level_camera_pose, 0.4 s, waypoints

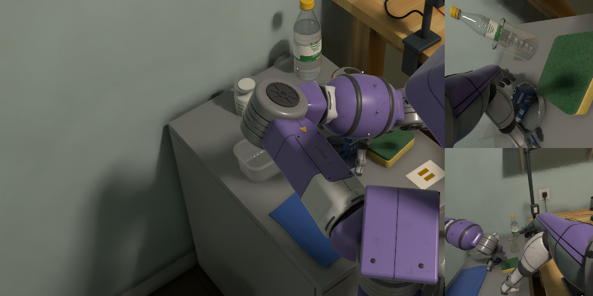R 447 901 889, -76 65 -3, -26 -27 93, 96, tips 15 -12 123, 21 106 124, 4 106 125, -13 107 122. L 140 1141 1003, -44 88 -17, 36 0 -93, 96, tips 15 24 116, 21 -118 117, 4 -118 118, -13 -119 114. Camera 1174, -7 74 67, 100 10 0
R612725472424565497474473593096t500500500i500500500m500500500r500500500 L535785501456588483536500407096t500500500i500500500m500500500r500500500

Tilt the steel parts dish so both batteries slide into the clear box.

L534788501456588483536500407096m500501500
